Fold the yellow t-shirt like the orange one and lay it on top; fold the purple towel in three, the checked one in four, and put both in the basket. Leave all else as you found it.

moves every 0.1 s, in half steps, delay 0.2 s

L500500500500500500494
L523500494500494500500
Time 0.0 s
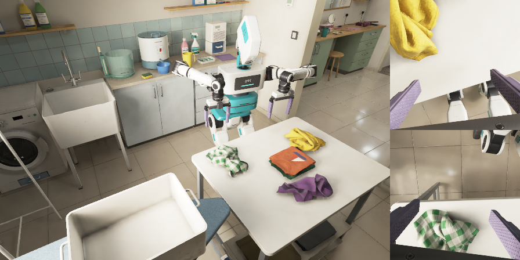C535 R528699555500600500595500530128e470625603 L630699575500600500405500470128e687642623

L557500484500486500487
L580500475500480500500
L585500474500478500481
L585500474500478500500
L586500475500478500493
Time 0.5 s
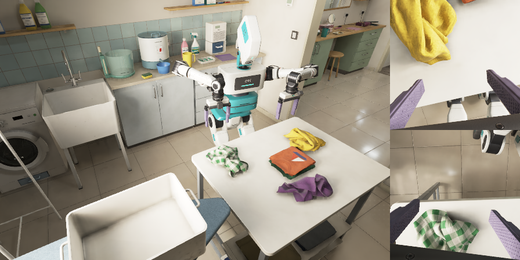C535 R528699555500600500595500530128e470625603 L641699572500600500408500461115e691644626

L586500475500478500500
L585498474499478498494
L585498474499480498500
L585498474499480498494
L583500475500478500500e501494504
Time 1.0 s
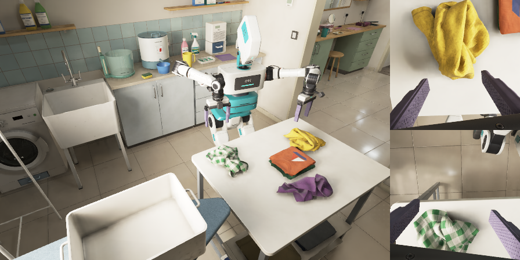C535 R528699555500600500595500530128e470625603 L664698565499600500418500443096e697646631

L583500475499478498500e497494497
L561498480499484498500
L526500491
L506500498
hold
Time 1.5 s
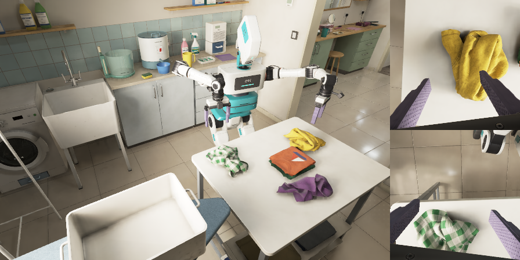C535 R528699555500600500595500530128e470625603 L686698558499600500430499428090e697646631

L500500500499500498497
L508516491500498500497
L520542478502498499500
L530562467502498499500
L533566465499498498500
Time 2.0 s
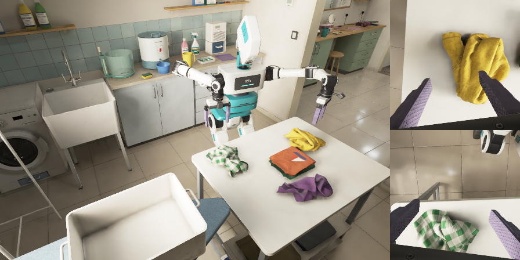C535 R528699555500600500595500530128e470625603 L687701557500600500431500428087e697647631

L533564467499496498500
L533562467
L525558474499498498497
L511552488
L503548497
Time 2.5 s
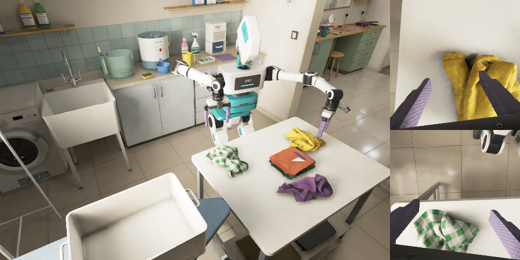C535 R528699555500600500595500530128e470624603 L696718548500600501432501426087e692655623

L500548500
L500548500
L500546500
L500534500
hold
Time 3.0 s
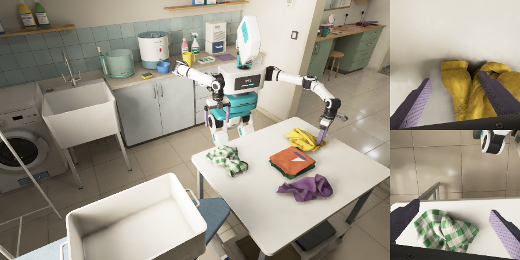C535 R528699555500600500595500530128e470625603 L696731547501600500433501426085e692662622

hold
hold
L500502500
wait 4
L506482498501500502488
L512468495501500502479
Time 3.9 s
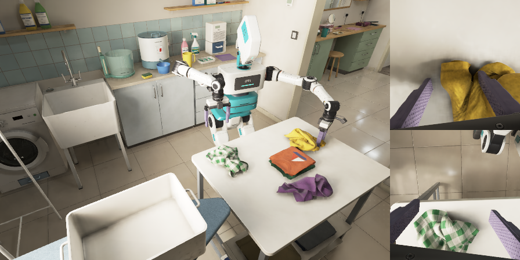C535 R528699555500600500595500530128e470625603 L696734547501600500433500426084e692664623

L512478493
L509500492
L506524495
L503536497
L500526500
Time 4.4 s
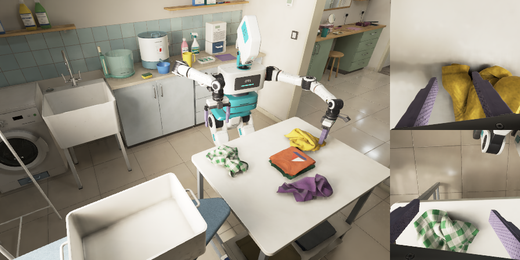C535 R528699555500600500595500530128e470625603 L699731546500600500433500426063e690662621

hold
L500502500
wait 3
L500504500
L500506500
hold
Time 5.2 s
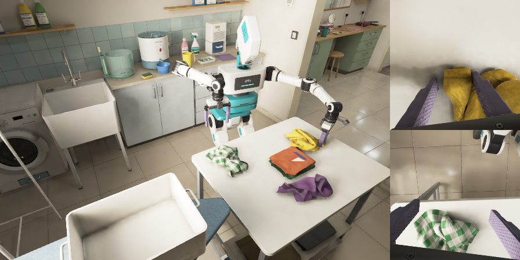C535 R528699555500600500595500530128e470625603 L699736546500600500433500426063e690665620

hold
hold
L500506500
L500508500
hold
L501508502
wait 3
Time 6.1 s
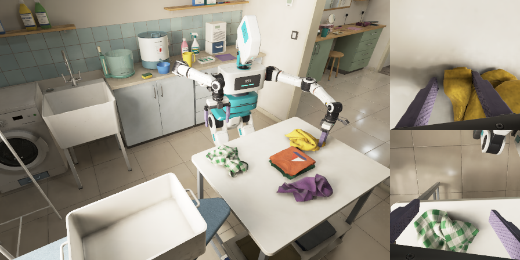C535 R528699555500600500595500530128e470624603 L699736546500600500433499426063e690665620

L501510502
L501512502
hold
L501512502
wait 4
L501508502502500499488
L501504502502500499478
L501502502
hold
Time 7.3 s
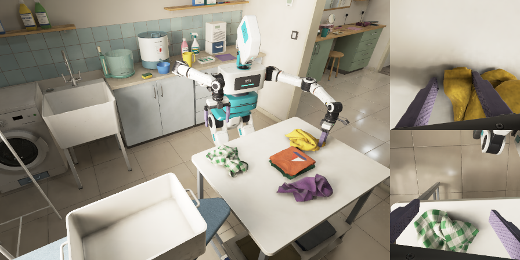C535 R528699555500600500595500530128e470625603 L699736546499600499432498426063e691665621

hold
hold
L500502500502498499490
hold
hold
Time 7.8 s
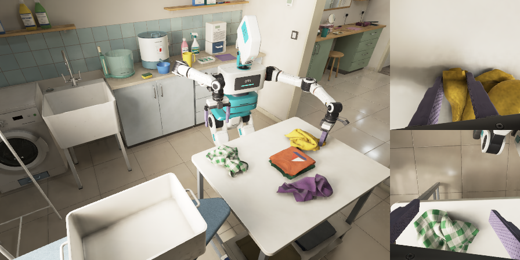C535 R528699555500600500595500530128e470625603 L699736546499600500433499426032e690665621

hold
L502500499500502500490
hold
L500502500500500500497
hold
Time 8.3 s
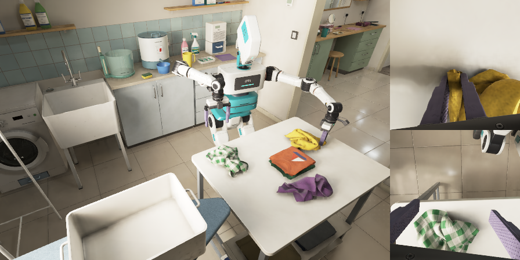C535 R528699555500600500595500530128e470624603 L699736546500600500433500426021e690665620

hold
L500500500500500500492
hold
L500502500500500500495
L500502500500500500495
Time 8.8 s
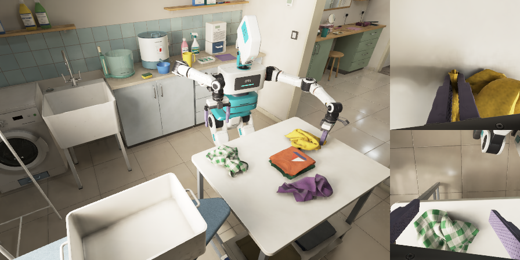C535 R528699555500600500595500530128e470624603 L699736546500600500433500426010e690665620

hold
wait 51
L492464506
L483428514
L477410516
L477414516
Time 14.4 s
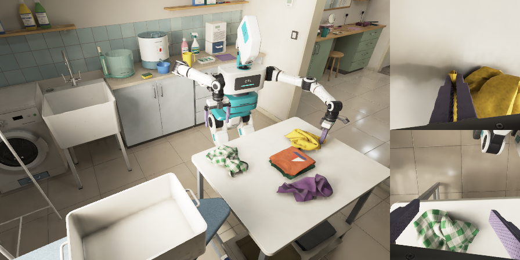C535 R528699555500600500595500530128e470625603 L698731547500600500433500426006e691664621

L479414515
L477414516
L476418518495508494500
L476422515487516487500e520456540
L475422513483518486500
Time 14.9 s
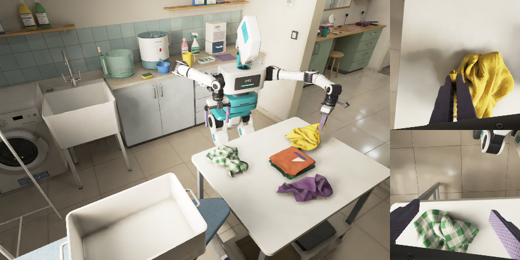C535 R528699555500600500595500530128e470625603 L692710551500600500433500426006e694653626

L472420513481518487500
L472422513483518488500
L473422515484518487500
L473422515483518486490
L473420512483518486500
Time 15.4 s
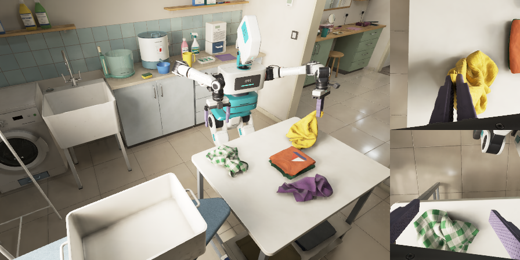C535 R528699555500600500595500530128e470624603 L684686555512598481421498439006e699642636

L472420513483518486500
L471420512481520487500
L472418507478520490500
L473414505475522492500e502474530
L471414503475524492500e503476531
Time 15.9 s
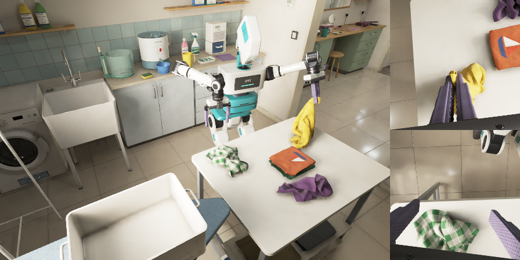C535 R528699555500600500595500530128e470624603 L677664558520590461411499454005e700634643

L470414502474524493500
L470414502474522493500
L470412502474522493500
L469412503474524493500
L470412504472524492500
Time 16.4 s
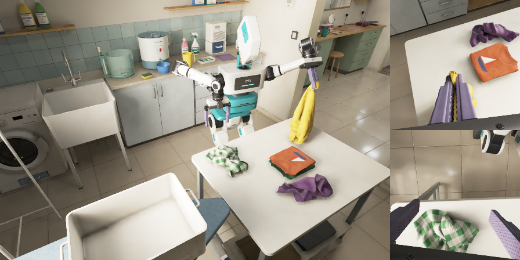C535 R528699555500600500595500530128e470625603 L669641559515577437404497474005e700629650

L470412504472522492500
L471416503474522493500
L481448503485514497500
L496482501494506499500
L499500498
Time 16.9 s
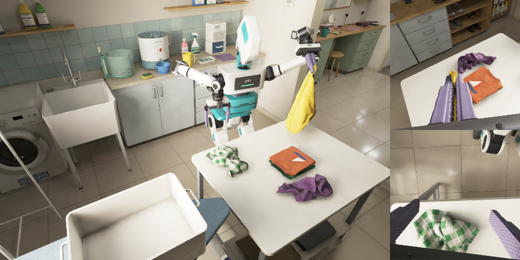C535 R528699555500600500595500530128e470625603 L661618560505558419400500494005e701626654

L500502500e499496506
hold
hold
hold
hold
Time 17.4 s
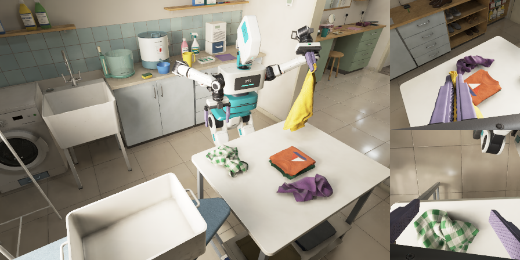C535 R528699555500600500595500530128e470625603 L661617561504558418400500495005e701626655

hold
hold
hold
hold
hold
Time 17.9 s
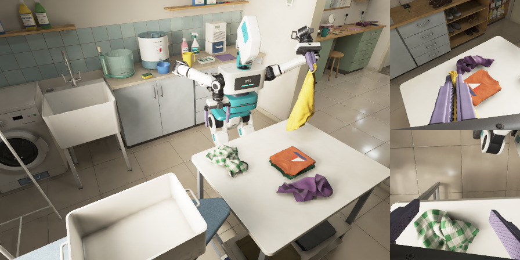C535 R528699555500600500595500530128e470625603 L661617561504558418400500495005e701626655

hold
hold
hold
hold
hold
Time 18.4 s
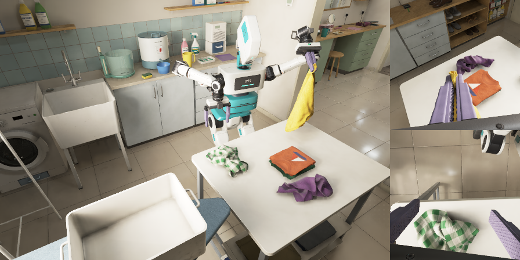C535 R528699555500600500595500530128e470625603 L661617561504558418400500495005e701626655

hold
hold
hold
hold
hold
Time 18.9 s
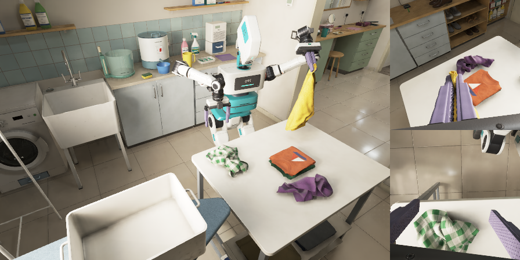C535 R528699555500600500595500530128e470625603 L661617561504558418400500495005e701626655

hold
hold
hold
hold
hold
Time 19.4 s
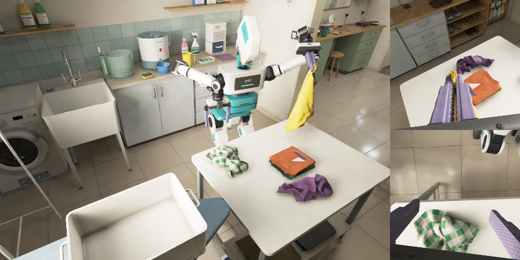C535 R528699555500600500595500530128e470625603 L661617561504558418400500495005e701626655

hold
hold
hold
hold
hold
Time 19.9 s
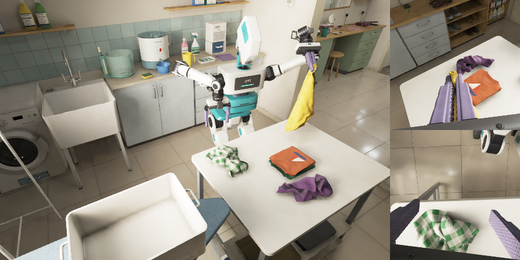C535 R528699555500600500595500530128e470625603 L661617561504558418400500495005e701626655

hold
R503498500502502499500
R514492501505512493500
R528488503507524486500
R535484502510530484500
R535484502512530483500
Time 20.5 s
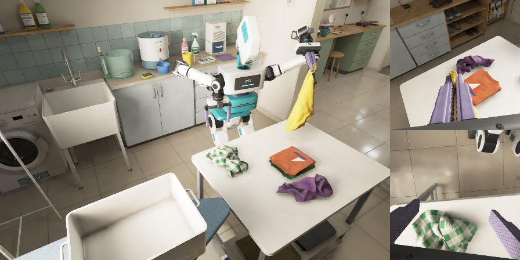C535 R529698555502600502596497527128e471624603 L661617561504558418400500495005e701626655

R535484502510530484500
R535482502510530484500
R535480502509530482500
R537482501510530481500
R536484499512530483500
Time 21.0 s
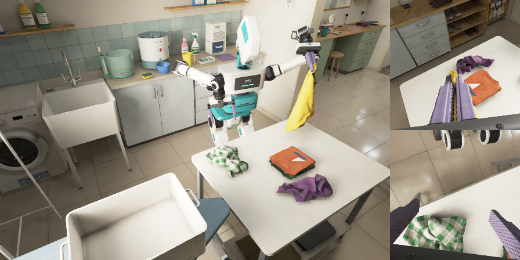C535 R538694556519598508598481498128e472624602 L661617561504558418400500495005e701626655

R536484499510530484500
R534482500510528484500
R534480500509528482500
R536480499510530481500
R536482499512530483500
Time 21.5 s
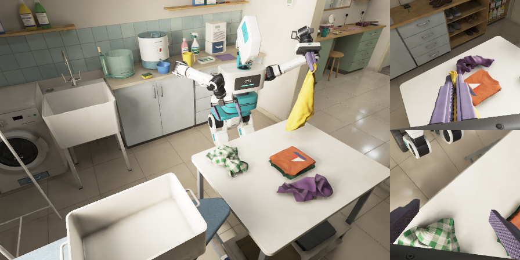C535 R549689556538592509588467466128e471625603 L661617561504558418400500495005e701626655

R534482497510530484500
R534482497510530484500
R534480500510530481500
R534482500510528481497
R537482503515522480500
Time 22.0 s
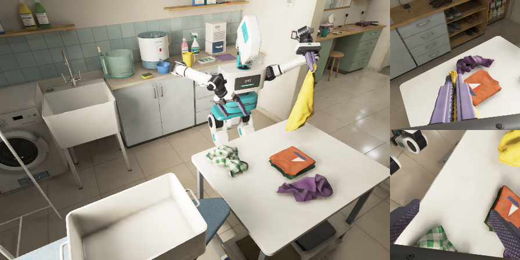C535 R558684555553585505571460442128e469626605 L661617561504558418400500495005e701626655

R540484508520516478494
R543486511522512476500
R543484511521512475500
R543484511521512475500
R541484512521512475495
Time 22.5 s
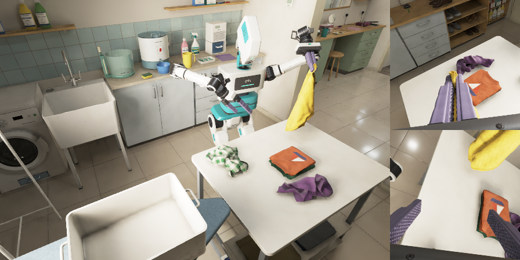C535 R569679557571570506547459422122e467629604 L661617560504558418400500495005e701626655

R542484509521512475500
R542484509521512475497
R540484511521512475500
R540482511521512475497
R540482508521512475500
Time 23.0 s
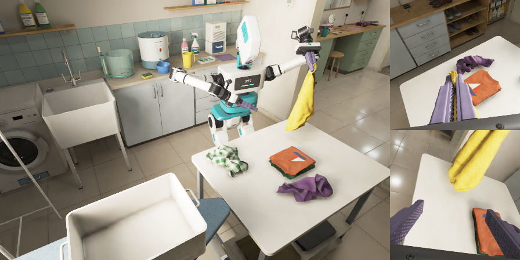C535 R581674560586551509529467410114e465634601 L661617561504558418400500495005e701626655

R540482508521514475497
R539482509522514474500
R539482509522512474497
R538484508521512475500
R538482508521512475500
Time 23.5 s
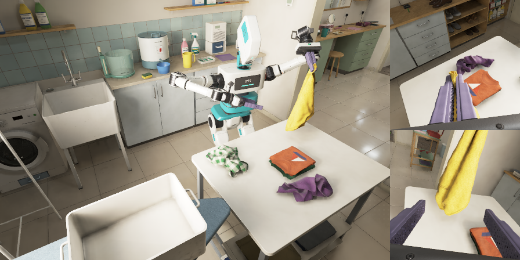C535 R592670562596527506511482402105e464641598 L661617561504558418400500495005e701626655

R538482508521512475500
R534484506519512476500
R521490503511508485500
R506496501503502495497
hold
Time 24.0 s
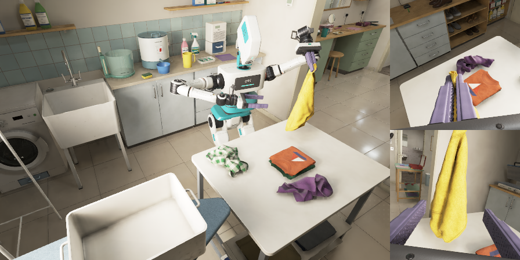C535 R602665564600506498498500400105e465652593 L661617560504558418400500495005e701626655

hold
hold
hold
hold
R509510505501504502500e505496496
R518518509501506504500
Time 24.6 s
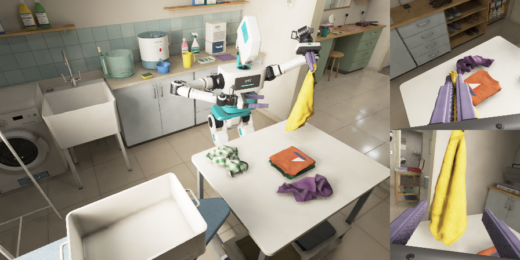C535 R602665564600504498498500400102e465653592 L661617561504558418400500495005e701626655

R522522510501506504497
R520520509501506502500e513510484
R520522509501506504500e516498484
R518520509501504504500e513494487
R514518507500504503500e514498488
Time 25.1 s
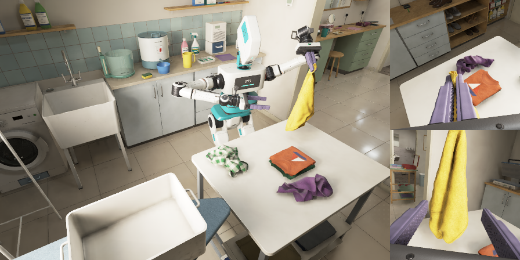C535 R607670566599507493492501400099e467654590 L661617560504558418400500495005e701626655

R509516505500502503500e511496491
Re505494496
R501502502501500502497
R501500502500502500497
hold
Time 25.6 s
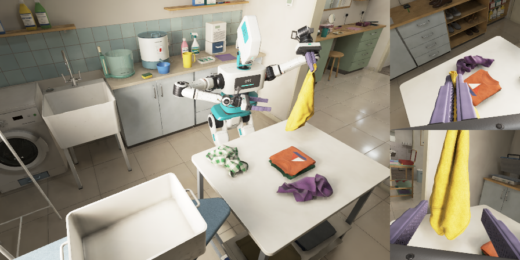C535 R609673567599510490490501400099e470653587 L661617561504558418400500495005e701626655

R499500498500500500500
R500500500500500500497
hold
hold
hold
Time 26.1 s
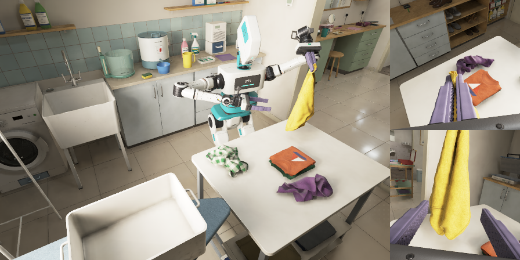C535 R610673567599510490490501401096e470653587 L661617561504558418400500495005e701626655

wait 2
R499500498
R495502494501502502500
R489504491500504503500
R486508486500506503500e494492508
R482510481501506504500
R476512478501508507500
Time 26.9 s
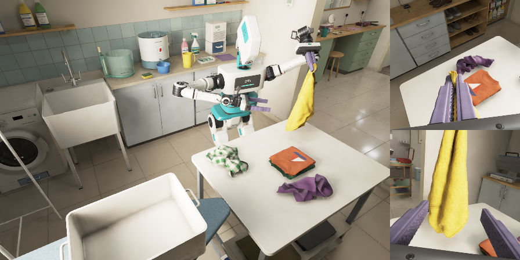C535 R608674566599511489489501401096e469653588 L661617561504558418400500495005e701626655

R470514473501510507500
R466516471501512507500e481496521
R462518467502512509500e479494528
R458518465504514507500e477498529
R451518463504516507500e476504533
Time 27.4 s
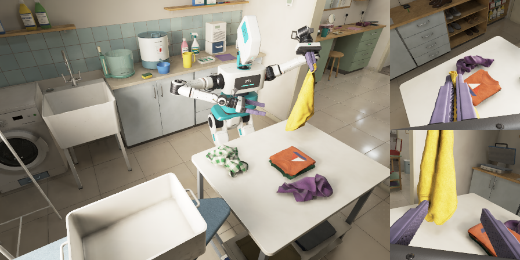C535 R601678559596517480479501402096e465652592 L661617561504558418400500495005e701626655

R447520461505518506500e474508535
R445520462507518505500e473512536
R444520464507520505500e475514536
R442520465508520504500e472522539
R445520468510520499500e474530537
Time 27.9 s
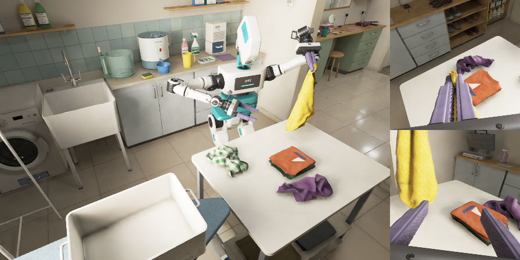C535 R587683549591524466464504407096e459653601 L661617561504558418400500495005e701626655

R447524471512520498500e481532534
R453524474512520498500e480540532
R462524480515518496500e485546528
R469526484515516493500e488548523
R478528490515516493500e494556518 Le500502500
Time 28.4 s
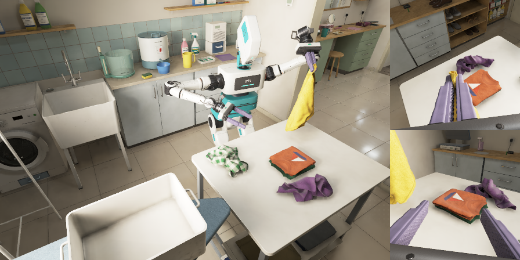C535 R574689542584527453449512415096e453661611 L661617560504558418400500495005e701626655

R492528496515512490500e497560513
R507524502517510489500e507568502
R521526506517506489500e512564493
R534522513515502487500e520562486
R547520518517500489500e523560478
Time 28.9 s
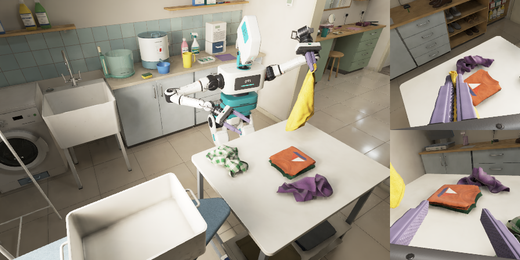C535 R570696540580527447441529425096e451677615 L661617561504558418400500495005e701626655

R558514522515498490500e533556467
R567508527514494491500e538550461
R575506534512492493500e542542454
R580502537510490494500e549536449
R584500542509488495500e555528444
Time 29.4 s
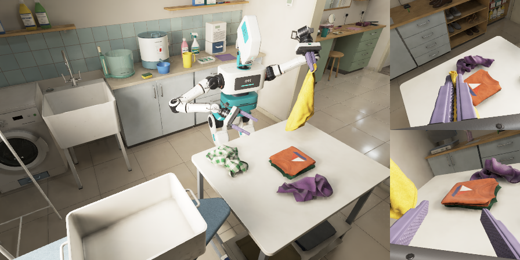C535 R586700546584526453446546430096e459693607 L661617561504558418400500495005e701626655

R587498548507486499500e558518439
R585496552504486502500e564508436
R582494554503486503500e562498437
R579494557499488506500e568486435
R573496556495488507500e567478439
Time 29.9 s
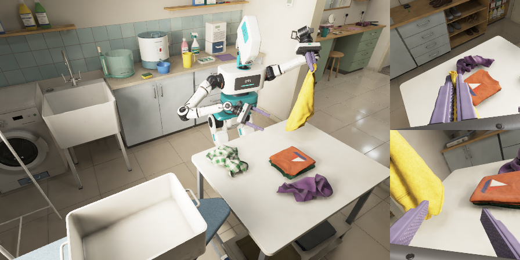C535 R609700558589527464455552427096e475700592 L661617560504558418400500495005e701626655

R566498557494488508500e566470445
R556502555491488511500e564462449
R549504553489490512500e564454452
R543506548486492512500e563450457
R535508541485492510500e557446465
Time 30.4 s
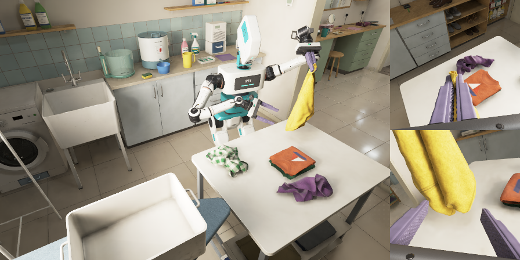C535 R627699574590532472459543420096e493694576 L661617561504558418400500495005e701626655

R528510534483494511500e552442469
R522510526483496511500e553442476
R518512522483496511500e547444482
R514512517482496510500e544448487
R509510511484498508500e539448491
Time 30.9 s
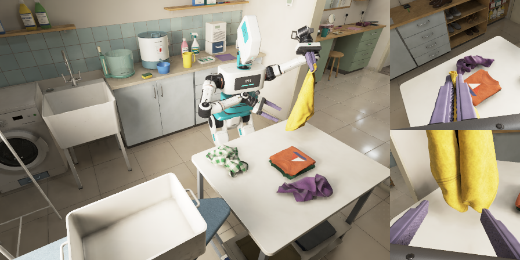C535 R636702583588537471460526412096e509679567 L661617561504558418400500495005e701626655

R505508506485500507500e537450495
R503508503484500506500e530452496
R501506502485500504500e527456498
R500504500488500505500
R500504497490500506500e520470502
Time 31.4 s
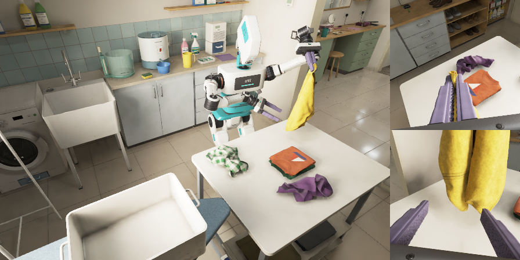C535 R638704585586538467460511409096e519666564 L661617561504558418400500495005e701626655

R500504497491500505500e517470502
R500502497494500502500
R500500500496500501500e510490502
Re507494502
R500500500
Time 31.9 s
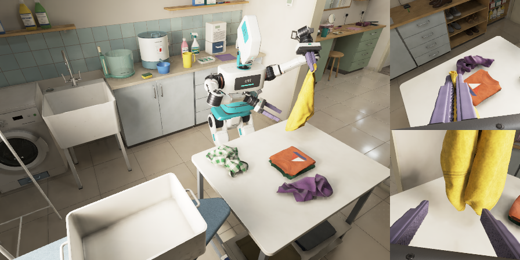C535 R638705585585538463460501408096e524659564 L661617561504558418400500495005e701626655

hold
hold
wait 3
R516520492500500500482
R531540482500500500464
R537550479
